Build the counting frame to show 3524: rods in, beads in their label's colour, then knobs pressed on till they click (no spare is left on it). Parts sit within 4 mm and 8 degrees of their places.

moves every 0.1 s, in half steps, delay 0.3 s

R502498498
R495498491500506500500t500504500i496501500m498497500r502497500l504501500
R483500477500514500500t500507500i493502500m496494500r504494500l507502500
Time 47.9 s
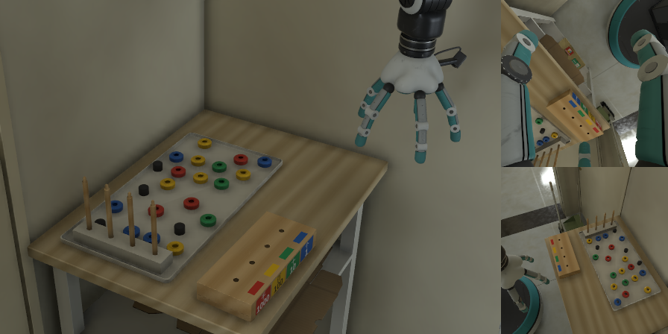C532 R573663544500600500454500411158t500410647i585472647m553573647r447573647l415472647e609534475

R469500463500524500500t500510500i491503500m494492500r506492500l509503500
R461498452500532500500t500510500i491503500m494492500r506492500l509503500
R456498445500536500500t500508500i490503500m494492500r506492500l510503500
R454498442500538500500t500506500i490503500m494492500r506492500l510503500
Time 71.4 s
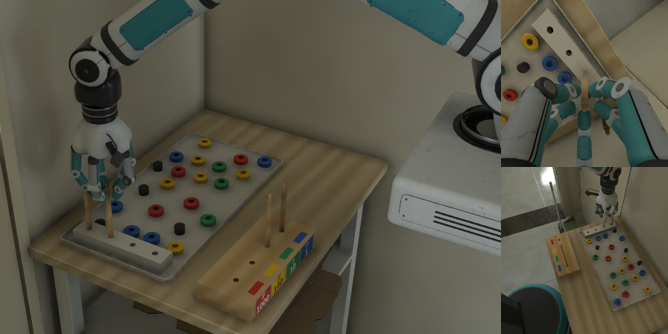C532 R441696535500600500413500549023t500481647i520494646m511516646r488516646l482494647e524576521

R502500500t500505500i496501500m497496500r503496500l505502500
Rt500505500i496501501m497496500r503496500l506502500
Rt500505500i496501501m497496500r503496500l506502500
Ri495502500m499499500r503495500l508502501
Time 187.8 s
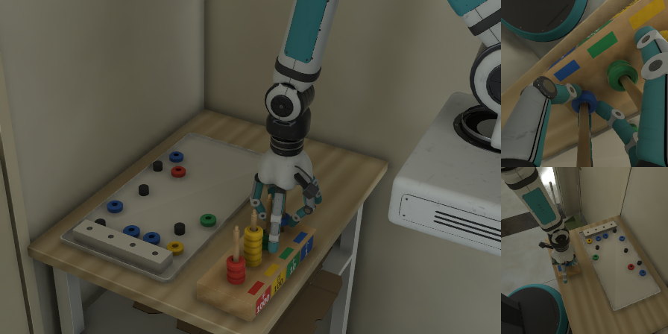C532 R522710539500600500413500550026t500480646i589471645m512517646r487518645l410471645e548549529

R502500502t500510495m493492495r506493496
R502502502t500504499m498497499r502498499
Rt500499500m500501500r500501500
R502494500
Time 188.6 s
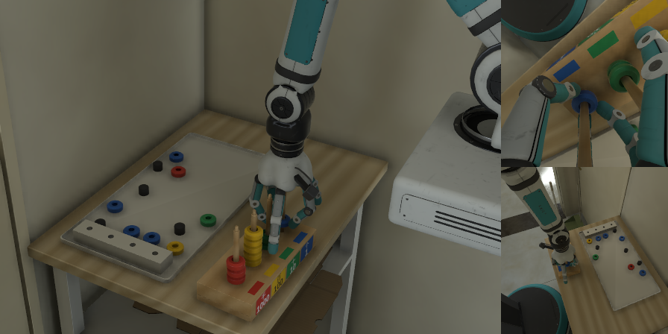C532 R521708540500600500413500550030t500478646i589471645m513519646r486520646l410471645e549548529

R494398513i506498497m502503500l494498497
R484406528i512496493r499501501l489497493
R466428551500498500500t500499500i513496492m501501500l486495490
R449454571i513496491m501501501l486495489
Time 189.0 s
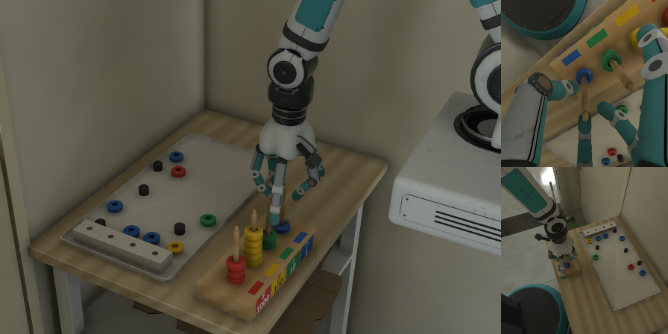C532 R521691540499600500413499550037t500474646i591470644m515521646r484522645l407470644e561539524

R439484584t500499501i510497492l490497492
R436506587i508498494l493498494
R436520587
R438528586500498500500i503499498
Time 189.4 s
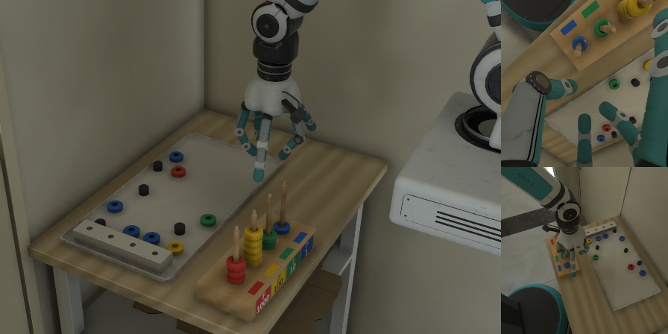C532 R511678554499600500413500549040t500472646i607465634m517523646r484523646l391464633e567536525

R440534586
R441538584
R441542582
R441544580i502499498
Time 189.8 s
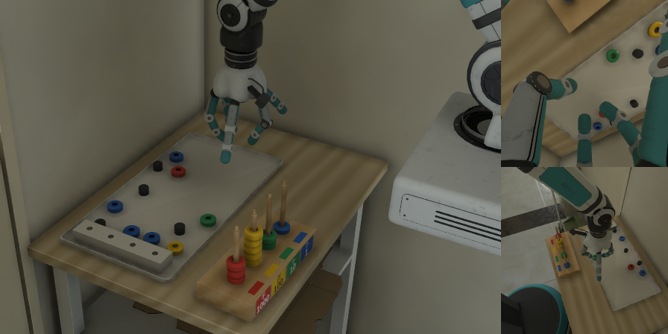C532 R496684573500600499412501548040t500472647i612464630m517523647r484523646l388464630e555547537

R443548578502498502500
R444550576
R446554577i500500499
R446556577
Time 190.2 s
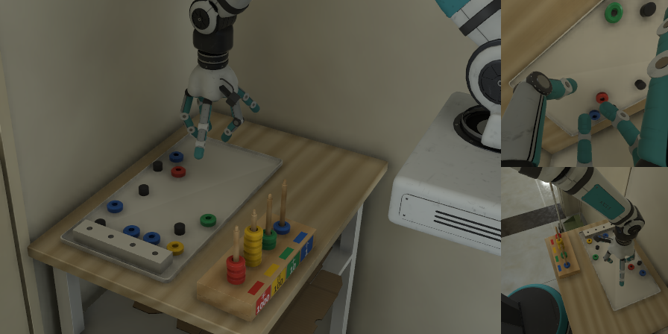C532 R483694591500600499412501547040t500472647i612463630m517523647r484523646l388464629e545562548

R446556573502498500500
R452554565
R464548549i500500501
R477536533
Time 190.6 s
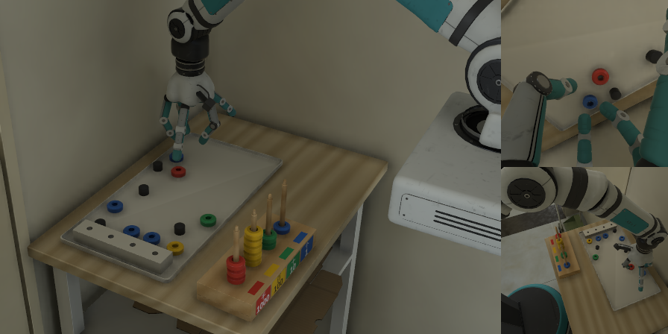C532 R471706607500600499411501547040t500472647i612463629m517523647r484523646l388464629e537584557

R487518516i500500501
hold
hold
Ri501500499
